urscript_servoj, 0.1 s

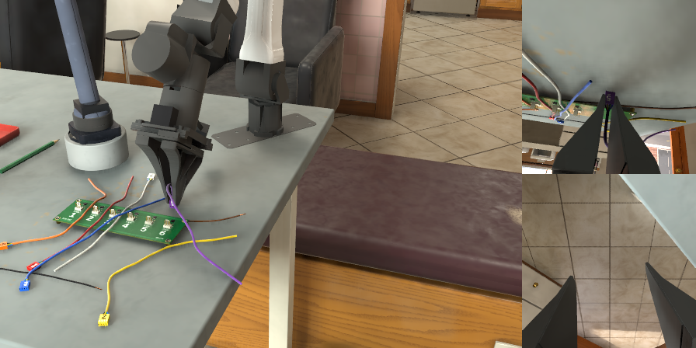R joints 1 21 78 78 91 -3, 394 -296 124, 5 -1 -100, -8 100 -2, 75. L joints 61 -9 143 11 95 7, 214 39 16, 35 -47 -81, 79 61 -1, 9. Camera 881 -246 440, -74 48 -48, 55 84 0
servoj([0.0260, 0.3704, 1.3647, 1.3605, 1.5843, -0.0549]) # right
rq_move(0) # right
servoj([1.0637, -0.1613, 2.4911, 0.1921, 1.6517, 0.1232]) # left
rq_move(223) # left

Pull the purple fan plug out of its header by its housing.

servoj([1.0648, -0.1613, 2.4916, 0.1909, 1.6536, 0.1235]) # left
rq_move(237) # left
